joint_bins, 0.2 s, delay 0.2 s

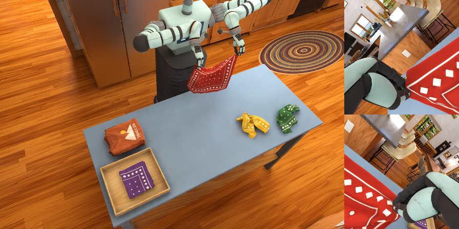R joints 109 65 -66 128 119 -125 141, 428 -136 1202, 13 -3 -99, 96 -22 14, 0, tips 13 39 101, 17 45 104, 4 46 104. L joints 127 67 -88 127 111 -101 128, 433 123 1203, 13 3 -99, -98 -16 -13, 0, tips 13 -38 101, 16 -46 104, 3 -45 103. Torso joints 278. Base. Camera 1203 -707 2098, -50 27 -82, 44 90 3

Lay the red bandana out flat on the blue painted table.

128 127 128 128 128 128 128 0 128 128 128 128 128 128 128 128 128 127 129 128 129 126 129 128 0 128 128 128 128 128 128 128 128 128 128 129 86 128
